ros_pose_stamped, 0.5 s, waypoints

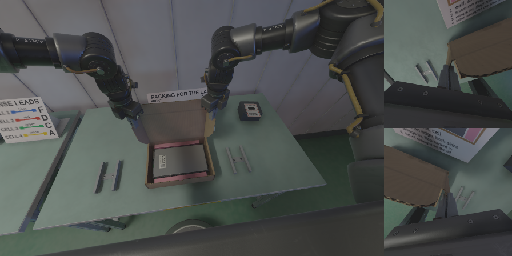R 538 -151 254, 1 1 -100, 58 -82 0, 2. L 534 174 253, 1 -1 -100, -56 -83 0, 2. Camera 126 -10 703, 62 -8 -78, -13 -99 0
right_pose: {position: {x: 0.5375, y: -0.1515, z: 0.2537}, orientation: {x: -0.953, y: -0.304, z: -0.006, w: 0.002}}
right_gripper: {position: 0.0019}
left_pose: {position: {x: 0.5343, y: 0.1735, z: 0.2535}, orientation: {x: 0.956, y: -0.295, z: 0.006, w: 0.001}}
left_gripper: {position: 0.0020}

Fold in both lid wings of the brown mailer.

right_pose: {position: {x: 0.5306, y: -0.1387, z: 0.2545}, orientation: {x: -0.994, y: -0.113, z: -0.002, w: 0.002}}
right_gripper: {position: 0.0000}
left_pose: {position: {x: 0.5287, y: 0.1614, z: 0.2543}, orientation: {x: 0.995, y: -0.103, z: 0.002, w: 0.005}}
left_gripper: {position: 0.0000}
